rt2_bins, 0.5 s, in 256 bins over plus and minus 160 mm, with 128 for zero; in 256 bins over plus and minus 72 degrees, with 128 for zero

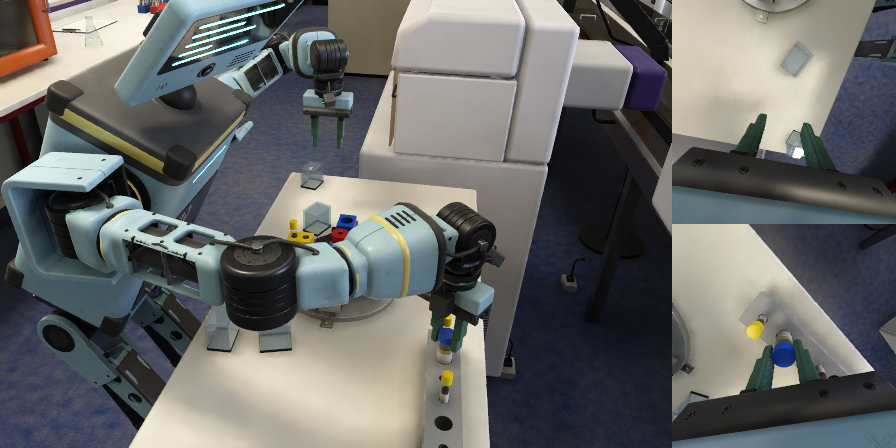R 636 -194 88, 0 0 -100, 85 -53 0, 27. L 330 327 196, 0 -1 -100, -100 0 0, 48. Base. Camera 575 -911 727, -15 84 -52, 98 18 1

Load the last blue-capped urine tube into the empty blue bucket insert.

0 123 135 197 128 128 128 206 128 128 128 128 128 128 144 128 128 128
